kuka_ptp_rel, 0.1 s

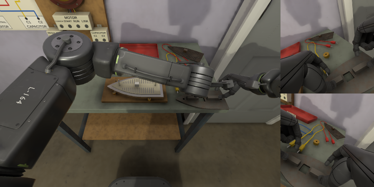R joints 117 93 -122 127 75 -46 47, 440 -306 54, 0 34 -94, 100 -1 0, 15, tips 13 20 104, 13 59 105, 5 36 63, -9 33 55, -18 33 50. L joints 94 -5 -98 97 51 -74 117, 442 -210 55, -1 -34 -94, -100 1 0, 11, tips 13 -22 104, 13 -56 105, 5 -36 62, -8 -34 55, -18 -33 50. Torso joints 587. Base. Head 0 52. Camera 128 -3 450, 61 0 -79, 0 -100 0

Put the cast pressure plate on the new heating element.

R: PTP_REL {A1 -0.05, A2 -0.14, A3 0.05, A4 -0.13, A5 0.18, A6 -0.05, A7 0.01}
R: GRIP(14.8)
L: PTP_REL {A1 -0.06, A2 0.00, A3 0.07, A4 -0.04, A5 -0.03, A6 -0.04, A7 -0.08}
L: GRIP(15.3)
